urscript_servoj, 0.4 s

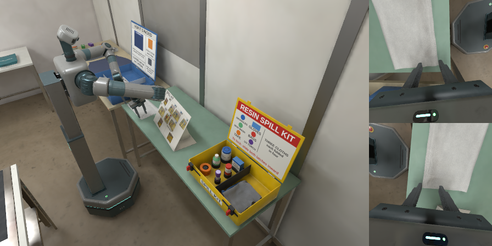R joints 76 32 -115 130 -132 75 17, 434 -115 903, 18 4 -98, 98 1 19, 57. L joints 82 36 -123 132 -134 68 19, 431 152 902, 18 -5 -98, -98 -1 -18, 55. Torso joints 855. Base. Camera -177 -1665 2094, 43 65 -63, 81 -58 -4
servoj([1.3332, 0.5588, -2.0068, 2.2608, -2.3044, 1.3012, 0.2933]) # right
rq_move(142) # right
servoj([1.4257, 0.6289, -2.1424, 2.2971, -2.3415, 1.1854, 0.3268]) # left
rq_move(144) # left
set_torso([0.855])
set_base([0.000, 0.000, 0.0000])

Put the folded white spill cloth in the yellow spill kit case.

servoj([1.4193, 0.5797, -1.9416, 2.2269, -1.9905, 1.2519, 0.1968]) # right
rq_move(135) # right
servoj([1.5605, 0.6240, -2.1364, 2.2752, -1.9997, 1.1012, 0.1251]) # left
rq_move(135) # left
set_base([0.000, 0.000, 0.0001])
